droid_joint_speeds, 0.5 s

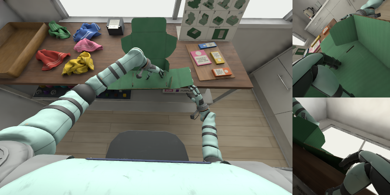R joints 3 6 19 77 157 -77 -103, 455 -259 739, 82 51 -25, 21 14 97, 58, tips 13 6 105, 17 75 106, 3 77 105. L joints 58 19 -43 76 86 -75 -12, 527 -38 773, 1 -3 -100, -18 98 -3, 81, tips 12 10 103, 18 -89 104, 2 -90 105. Torso joints 198. Base. Head 2 55. Camera 150 3 1295, 41 2 -91, 3 -100 0

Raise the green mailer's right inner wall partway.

[0.09, 0.97, -0.51, 0.64, -0.56, 0.46, 1.08, 0.22, 0.000, -0.002, 0.000, 0.000, 0.000, 0.000, 0.000, -0.003, 0.000, 0.00, 0.00, 0.00, 0.00, 0.00, 0.00, 0.00, 0.00, 0.002, -0.001, 0.001, 0.000, 0.000, 0.000, 0.000, 0.000, 0.000, 0.000, 0.000, 0.000, 0.000, 0.00, 0.00]
